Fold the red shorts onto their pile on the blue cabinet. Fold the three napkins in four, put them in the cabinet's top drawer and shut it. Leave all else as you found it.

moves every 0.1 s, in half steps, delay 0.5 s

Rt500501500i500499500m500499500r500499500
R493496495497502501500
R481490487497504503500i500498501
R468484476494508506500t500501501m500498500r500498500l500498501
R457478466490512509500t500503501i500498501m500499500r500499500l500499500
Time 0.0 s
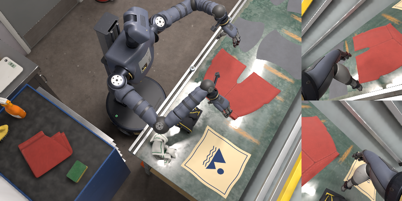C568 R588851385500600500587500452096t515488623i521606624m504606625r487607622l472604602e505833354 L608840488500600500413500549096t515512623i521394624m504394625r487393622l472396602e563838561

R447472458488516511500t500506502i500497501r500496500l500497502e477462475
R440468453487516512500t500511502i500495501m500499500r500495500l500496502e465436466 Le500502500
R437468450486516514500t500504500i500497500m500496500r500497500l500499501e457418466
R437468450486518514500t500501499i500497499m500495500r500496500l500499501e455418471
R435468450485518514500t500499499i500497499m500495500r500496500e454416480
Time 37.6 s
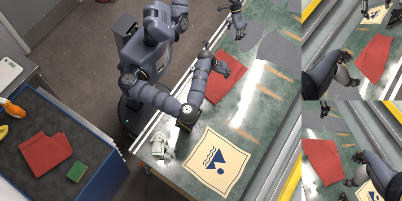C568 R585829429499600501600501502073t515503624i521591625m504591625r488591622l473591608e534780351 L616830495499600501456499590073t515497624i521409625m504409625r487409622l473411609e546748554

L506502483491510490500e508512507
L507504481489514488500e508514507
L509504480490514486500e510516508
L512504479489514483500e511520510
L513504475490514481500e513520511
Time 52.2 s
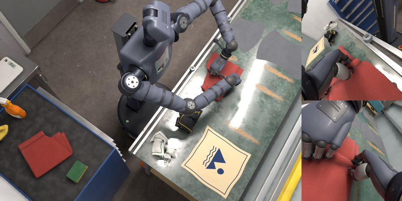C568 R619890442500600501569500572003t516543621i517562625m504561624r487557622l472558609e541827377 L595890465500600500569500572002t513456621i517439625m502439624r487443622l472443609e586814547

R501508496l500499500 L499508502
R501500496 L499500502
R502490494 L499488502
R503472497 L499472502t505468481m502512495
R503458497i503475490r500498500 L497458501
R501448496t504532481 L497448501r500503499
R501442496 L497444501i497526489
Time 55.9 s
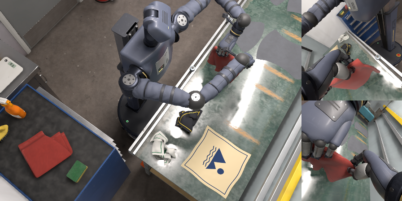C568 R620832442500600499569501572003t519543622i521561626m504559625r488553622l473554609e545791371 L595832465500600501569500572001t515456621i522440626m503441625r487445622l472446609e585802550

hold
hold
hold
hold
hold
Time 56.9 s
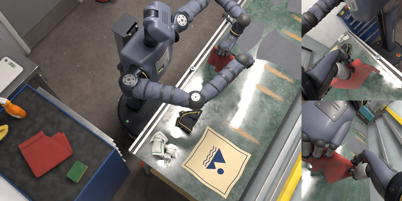C568 R620832442500600499569501572003t519543622i521561626m504559625r488553622l473554609e545791371 L595832465500600501569500572001t515456621i522440626m503441625r487445622l472446609e585802550

hold
hold
hold
hold
hold
hold
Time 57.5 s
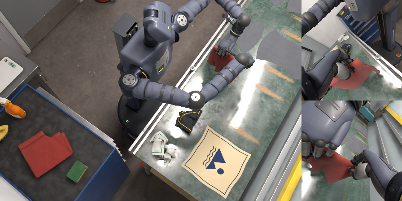C568 R620832442500600499569501572003t519543622i521561626m504559625r488553622l473554609e545791371 L595832465500600501569500572001t515456621i522440626m503441625r487445622l472446609e585802550

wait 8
R501498496e500496500 L498498499e497488503
R501490496e500488500 L498490499e497480503
R501478498e500478500 L497478501e497474503
R501466498e500468500 L497466501e497470501
R501456498e500458500 L499454502e500460500
R501450498e500454500 L500448500e500456500
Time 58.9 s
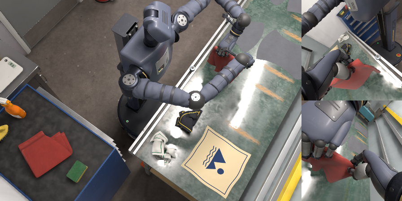C568 R620832442500600499569501572003t519543622i521561626m504559625r488553622l473554609e545791371 L595832465500600501569500572001t515456621i522440626m503441625r487445622l472446609e585802550

R501452496e500454500 L498450499e500454500
R501454496e500456500 L498454499e499454502
R501458496e500458500 L498458499e499456502
R501462496e500462500 L500462500e499460502
R501466496e500466500 L500464500e497464501
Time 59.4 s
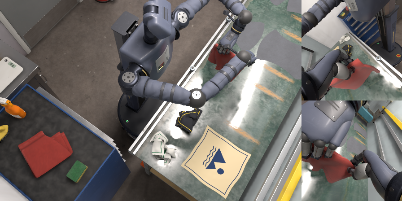C568 R620825442500600499569501572003t519543622i521561626m504559625r488553622l473554609e545783371 L595825465500600501569500572001t515456621i522440626m503441625r487445622l472446609e585794550

R501466498e500466500 L500466500e497464501
R501464498e500462500 L498464499e497460501
R501460498e500460500 L498458499e497458501
R501456498e500456500 L498454499e499456502
R501458498e500456500 L500456500e497454501
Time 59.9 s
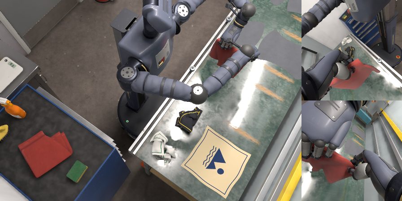C568 R620812441500600499569501572003t519543622i521561626m504559625r488553622l473554609e545771371 L595812465500600501569500572001t515456621i522440626m503441625r487445622l472446609e586783550

R501458496e500456500 L500456500e497454501
R501462496e500458500 L500462500e497454503
R501472496e500464500 L498472499e496456505
R501486498e500480500 L498484499e497472503
Le495492502
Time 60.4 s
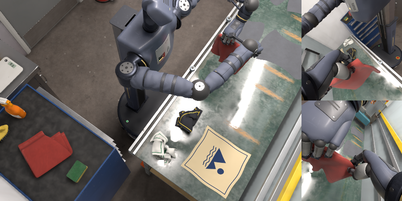C568 R620803442500600499569501572003t519543622i521561626m504559625r488553622l473554609e545761371 L595803465500600501569500572001t515456621i522440626m503441625r487445622l472446609e586772550

hold
hold
hold
hold
hold
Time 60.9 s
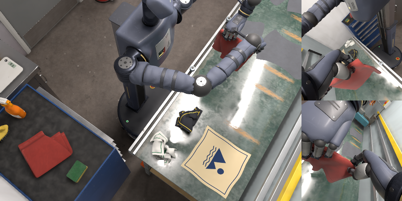C568 R620793441500600499569501572003t519543622i521561626m504559625r488553622l473554609e545751371 L595793465500600500569500572001t515456621i522440626m503441625r487445622l472446609e585761550

hold
hold
hold
hold
hold
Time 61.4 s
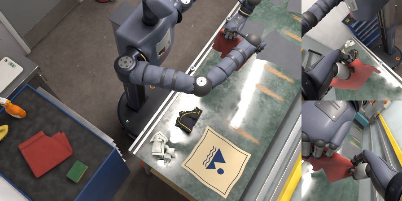C568 R620793442500600499569501572003t519543622i521561626m504559625r488553622l473554609e545750371 L595793465500600500569500572001t515456621i522440626m503441625r487445622l472446609e585761550

hold
hold
hold
hold
hold
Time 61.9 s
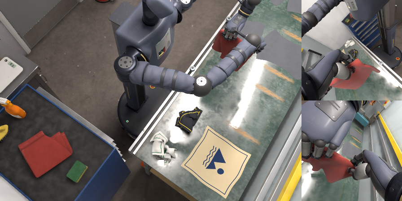C568 R620793442500600499569501572003t519543622i521561626m504559625r488553622l473554609e545750371 L595793465500600500569500572001t515456621i522440626m503441625r487445622l472446609e585761550

hold
hold
hold
hold
hold
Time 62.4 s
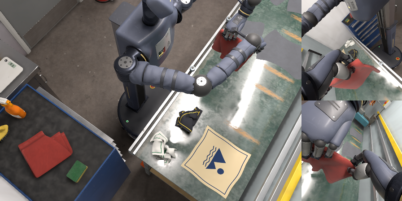C568 R620793442500600499569501572003t519543622i521561626m504559625r488553622l473554609e545750371 L595793465500600500569500572001t515456621i522440626m503441625r487445622l472446609e585761550

hold
hold
hold
hold
hold
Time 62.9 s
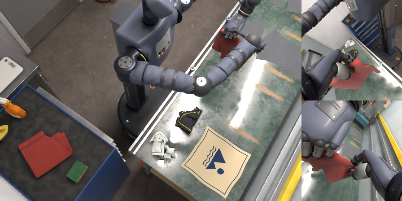C568 R620793442500600499569501572003t519543622i521561626m504559625r488553622l473554609e545750371 L595793465500600500569500572001t515456621i522440626m503441625r487445622l472446609e585761550

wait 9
B499500497
B498500492
B497500485
B496500478
R500500494 B494500471
B492500465
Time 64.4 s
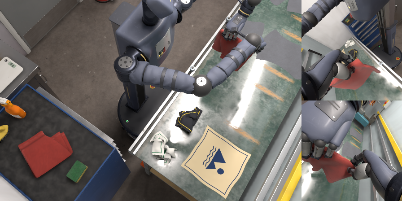C568 R620793441500600499569501572003t519543622i521561626m504559625r488553622l473554609e545750371 L595793465500600500569500572001t515456621i522440626m503441625r487445622l472446609e585761550

R499500496500502500500 B491500460
B490500454
L498498499 B489501448
B488501443
B487501439
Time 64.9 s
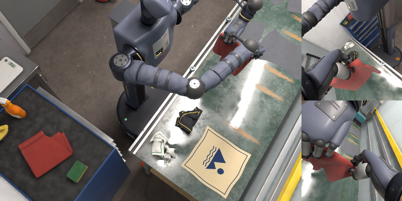C568 R617793432500600499575501567003t519543622i521561626m504559625r488553622l473554609e538750368 L594793458500600500575500566001t515456621i522440626m503441625r487445622l472446609e590761545

R499500496 Lm501513494 B486501434
B485501429
B484501426
Lt505466479 B484501423
R499500497 L497500501 B483501421
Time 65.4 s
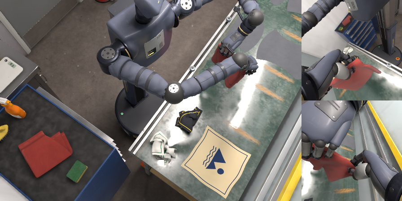C568 R605793410499600500586501550003t518542622i521561626m504559625r488553622l473554609e517750363 L588792440500600501586500551001t516456621i522440626m503441625r487445622l472446609e601761527

B483502418
L497500501 B483502417
Rt504536479i498473488r500498499 B483502417
Rt504536478 B482502417
B482502417
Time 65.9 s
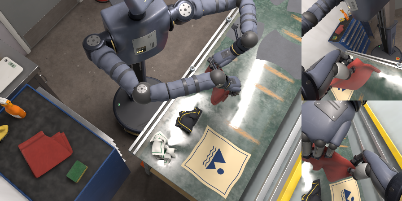C568 R582792384499600500597501524003t517542622i521561626m504559626r488554622l473554609e485750363 L574792417500600501597500525001t516456621i522440626m503441625r487445622l472446609e610761498

Ri497473488 B483502418
Rt505537478m500485493 B483502420
B483502421
Rl500499500 B484502424
Ri498472487m502485493r500497499 B485502427
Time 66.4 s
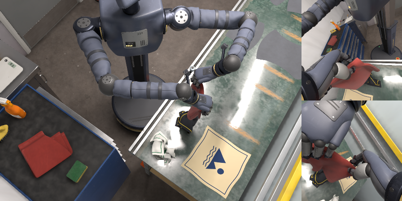C568 R548793362499600500600501492003t517542623i523560626m504560626r487554622l473554609e449750373 L551793397500600501600500493000t516456621i522440626m503441625r487445622l472446609e611761462

Rt506537477 B486502430
B486502434
B487502439
B488501444
B490501449
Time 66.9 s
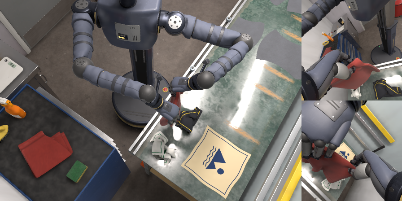C568 R511793354499600500593501463003t515542623i521560626m502560626r487554622l473554609e420750394 L524793386500600501593500463000t516456621i522440626m503442625r487445622l472446609e601761430

B491501453
R501500498 L502500501r500503499 B492501458
L502500501 B493501465
B495501472
B496501479
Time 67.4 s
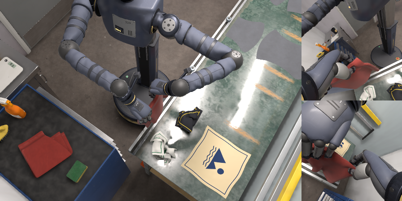C568 R482793355499600500582501442003t515542623i522560626m504560626r487554622l473553609e402750416 L502792383501600500582500443000t517456621i522439626m503442625r487445622l472446609e586761407

R501500498 B498501485
L504500501i497528487 B499501492
B504501496
L502500501 B513501498
B526501496
